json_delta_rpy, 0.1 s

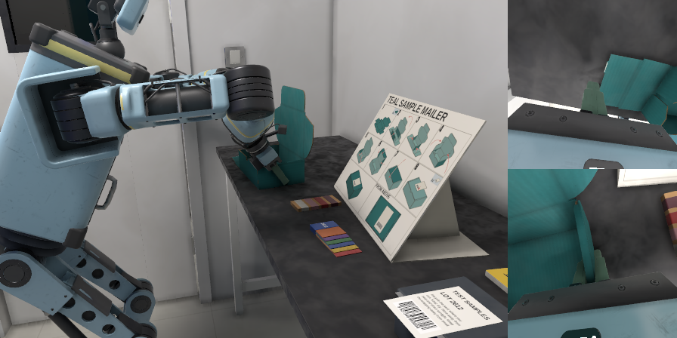R 556 -54 852, 55 1 -84, 1 -100 -1, 9. L 556 341 894, 1 -5 -100, 1 -100 5, 0. Base. Camera 186 -1105 1235, 25 92 -30, 96 -27 -5

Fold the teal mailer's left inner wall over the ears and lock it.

{"right": {"position": {"x": -0.1, "y": -0.5, "z": -0.2}, "rotation": {"roll": 0.9, "pitch": -0.3, "yaw": -0.1}, "grip": 0.00}, "left": {"position": {"x": -0.4, "y": -0.6, "z": -8.4}, "rotation": {"roll": -1.1, "pitch": -0.1, "yaw": -0.2}}}
